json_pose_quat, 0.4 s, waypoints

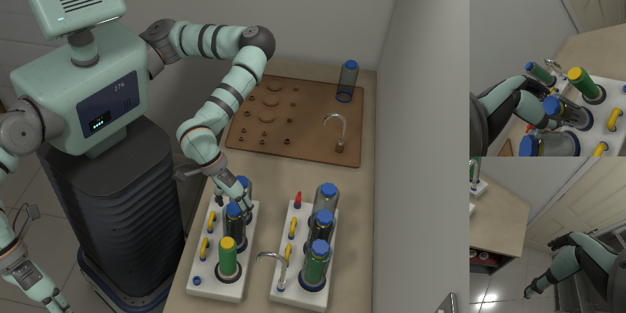R 472 -407 1126, 0 0 -100, 100 0 0, 81, tips 13 -10 103, 18 89 104, 3 90 105. L 513 18 1014, 0 0 -100, -98 -18 0, 50, tips 13 -10 105, 18 -75 105, 3 -69 105. Base. Camera 951 -448 1906, -45 50 -74, 74 67 0
{"right": {"position": [0.472, -0.407, 1.126], "rotation": [0.002, -0.707, -0.707, 0.000], "gripper": 0.081, "thumb": [0.013, -0.010, 0.103], "index": [0.018, 0.089, 0.104], "middle": [0.003, 0.090, 0.105]}, "left": {"position": [0.513, 0.018, 1.014], "rotation": [0.001, -0.769, 0.640, 0.002], "gripper": 0.050, "thumb": [0.013, -0.010, 0.105], "index": [0.018, -0.075, 0.105], "middle": [0.003, -0.069, 0.105]}, "base": [0.000, 0.000, 0.000]}

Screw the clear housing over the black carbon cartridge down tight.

{"right": {"position": [0.469, -0.404, 1.128], "rotation": [0.001, -0.707, -0.707, 0.000]}, "left": {"position": [0.512, 0.020, 1.014], "rotation": [0.000, -0.768, 0.641, -0.001], "gripper": 0.047, "index": [0.018, -0.069, 0.105], "middle": [0.003, -0.068, 0.105]}}
